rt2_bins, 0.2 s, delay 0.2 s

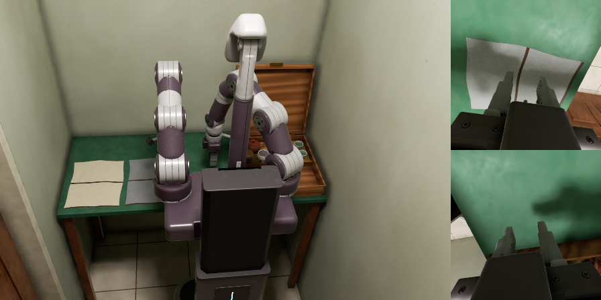R 382 12 116, 0 0 -100, 100 0 0, 37. L 383 186 115, 0 -1 -100, -100 0 0, 39. Base. Camera -942 195 1350, 74 -13 -66, -12 -99 6

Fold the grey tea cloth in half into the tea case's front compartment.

0 128 160 127 128 128 128 146 128 161 127 128 128 128 146 128 128 128
